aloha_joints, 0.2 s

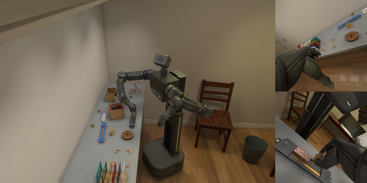R joints 87 31 -102 104 122 -71 -87, 364 -41 958, 0 1 -100, -86 50 1, 8, tips 12 24 104, 13 54 105, 5 36 57, -8 35 50, -18 34 46. L joints -65 59 94 137 89 -82 17, 302 422 1128, 0 0 -100, -100 0 0, 81, tips 13 10 103, 18 -89 104, 3 -90 105, -11 -90 102, -24 -88 86. Torso joints 764. Base. Camera 955 1376 2079, -36 -79 -50, -91 42 -2
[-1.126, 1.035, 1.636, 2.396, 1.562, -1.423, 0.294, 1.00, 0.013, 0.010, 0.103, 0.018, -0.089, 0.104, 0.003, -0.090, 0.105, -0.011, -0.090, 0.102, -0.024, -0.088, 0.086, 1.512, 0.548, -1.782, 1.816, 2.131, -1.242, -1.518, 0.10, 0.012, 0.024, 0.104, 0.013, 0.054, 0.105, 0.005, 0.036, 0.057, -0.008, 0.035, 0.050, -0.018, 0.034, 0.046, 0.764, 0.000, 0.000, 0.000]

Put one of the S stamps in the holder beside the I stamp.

[-1.126, 1.035, 1.636, 2.396, 1.562, -1.423, 0.294, 1.00, 0.013, 0.010, 0.103, 0.018, -0.089, 0.104, 0.003, -0.090, 0.105, -0.011, -0.090, 0.102, -0.024, -0.088, 0.086, 1.474, 0.540, -1.797, 1.799, 2.099, -1.221, -1.534, 0.00, 0.013, 0.028, 0.103, 0.014, 0.050, 0.104, 0.005, 0.037, 0.059, -0.008, 0.034, 0.053, -0.018, 0.033, 0.047, 0.764, 0.000, 0.000, 0.000]
